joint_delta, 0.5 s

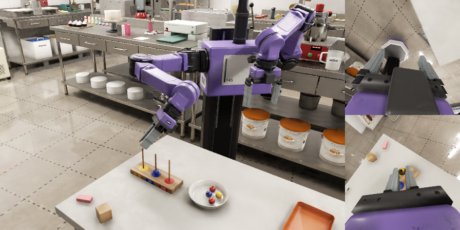R joints 103 62 76 91 -84 -122 -22, 571 -495 118, 16 -67 -73, -99 -6 -16, 19. L joints 144 -10 45 71 8 -91 75, 482 -66 210, 0 0 -100, 0 -100 0, 94. Torso joints 639. Camera 1368 -521 595, -89 13 -43, 14 99 1

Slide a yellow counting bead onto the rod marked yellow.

R494491493484507498495494
